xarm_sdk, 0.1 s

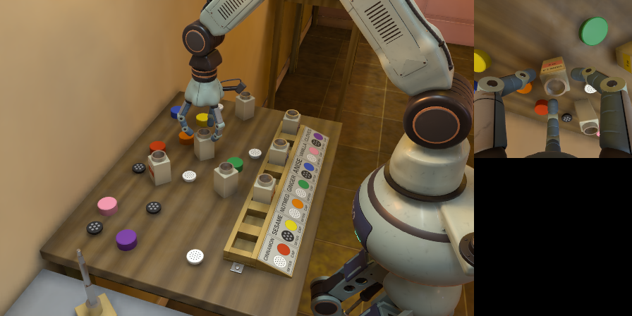R 453 -186 931, 0 0 -100, 28 96 0, 58, tips 0 -36 147, 32 19 147, -32 19 146. Base. Camera 351 750 1570, 1 -79 -61, -100 -5 4
arm.set_servo_cartesian([452.7, -186.4, 930.8, 180.0, -0.1, 163.5])
arm.set_gripper_position(347)
arm.move_thumb(0.0, -36.1, 146.6)
arm.move_index(32.4, 18.8, 146.7)
arm.move_middle(-32.3, 18.6, 146.4)
base.move(0.0, 0.0, 0.0)

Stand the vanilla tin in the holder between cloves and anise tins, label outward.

arm.set_servo_cartesian([452.7, -186.4, 918.8, 180.0, -0.1, 163.5])
arm.set_gripper_position(294)
arm.move_thumb(0.0, -31.1, 146.6)
arm.move_index(28.4, 15.8, 146.7)
arm.move_middle(-28.3, 16.6, 146.4)
base.move(-0.2, 0.0, 0.0)
